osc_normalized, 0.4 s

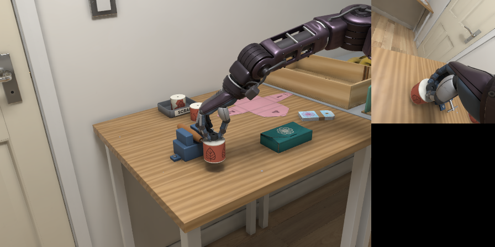R 534 75 99, -1 0 -100, 78 62 0, 16, tips 10 26 104, 19 52 105, 3 56 105, -11 49 102, -23 51 92. Base. Camera 9 613 476, 69 -59 -41, -67 -74 -7

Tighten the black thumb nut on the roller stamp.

[0.000, 0.005, 0.000, -0.003, 0.005, -0.953, 1.00, 0.012, 0.003, -0.001, 0.000, 0.000, 0.000, -0.002, -0.007, -0.003, 0.000, 0.000, 0.000, 0.000, 0.000, 0.000, 0.000, 0.000, 0.000]
